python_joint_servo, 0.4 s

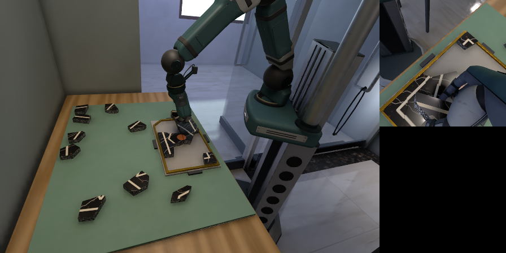R joints -33 26 110 55 -91, 410 191 97, 21 -58 -79, -55 60 -59, 23, tips 15 21 124, 15 72 125, 6 45 63. Torso joints 629. Base. Camera 261 866 515, 13 -82 -56, -97 -23 11
arm.servo_j([-0.584, 0.448, 1.917, 0.968, -1.586])
arm.gripper.move(0.023)
arm.move_thumb(0.015, 0.021, 0.124)
arm.move_index(0.015, 0.072, 0.125)
arm.move_middle(0.006, 0.045, 0.063)
torso.move(0.629)
base.move(0.000, 0.000, 0.000)

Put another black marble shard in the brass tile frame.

arm.servo_j([-0.700, 0.477, 1.924, 1.121, -1.998])
arm.gripper.move(0.008)
arm.move_thumb(0.015, 0.031, 0.122)
arm.move_index(0.016, 0.063, 0.123)
